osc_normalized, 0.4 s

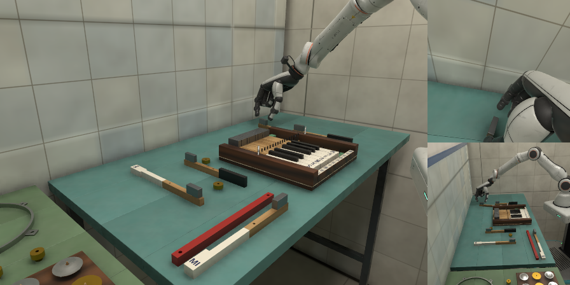R 664 -456 63, 19 28 -94, 82 -57 0, 39, tips 22 25 177, 21 109 178, 9 62 106, -14 57 93, -30 56 84. Base. Camera 346 758 350, 39 -86 -31, -91 -41 -1

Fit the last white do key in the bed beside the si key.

[0.000, 0.003, -0.106, 0.000, 0.000, 0.000, 0.58, 0.001, 0.018, 0.000, 0.001, -0.032, 0.000, 0.000, 0.000, 0.000, 0.000, 0.000, 0.000, 0.000, 0.000, 0.000, 0.000, 0.000, 0.000]
